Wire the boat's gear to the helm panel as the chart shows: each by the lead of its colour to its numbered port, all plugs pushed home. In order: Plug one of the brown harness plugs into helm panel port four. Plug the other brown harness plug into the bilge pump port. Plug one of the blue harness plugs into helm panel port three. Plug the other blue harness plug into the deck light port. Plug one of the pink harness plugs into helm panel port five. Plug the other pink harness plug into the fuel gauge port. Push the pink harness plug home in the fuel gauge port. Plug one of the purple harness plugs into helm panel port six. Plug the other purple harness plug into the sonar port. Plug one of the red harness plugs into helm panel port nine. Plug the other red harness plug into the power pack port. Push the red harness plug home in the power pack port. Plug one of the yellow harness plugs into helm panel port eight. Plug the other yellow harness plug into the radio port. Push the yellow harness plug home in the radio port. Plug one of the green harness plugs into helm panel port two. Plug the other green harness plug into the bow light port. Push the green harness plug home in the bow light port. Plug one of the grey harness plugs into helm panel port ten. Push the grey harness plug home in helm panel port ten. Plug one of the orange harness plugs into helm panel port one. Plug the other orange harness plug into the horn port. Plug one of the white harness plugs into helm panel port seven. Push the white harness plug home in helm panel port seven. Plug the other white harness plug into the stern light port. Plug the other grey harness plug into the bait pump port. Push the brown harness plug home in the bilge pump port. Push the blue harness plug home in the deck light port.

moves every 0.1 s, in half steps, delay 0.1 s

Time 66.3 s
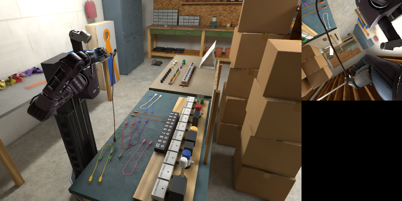C530 R455563476591483538467526591002t512527605i513547606m505538553r492535547l482535543e380609424

hold
hold
hold
hold
hold
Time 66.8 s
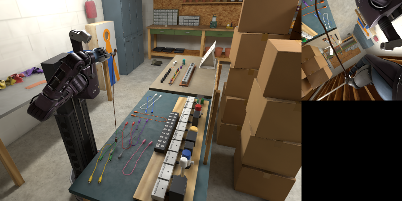C530 R455563476591483538467526591002t512527605i513547606m505538553r492535547l482535543e380609424

hold
hold
hold
hold
hold
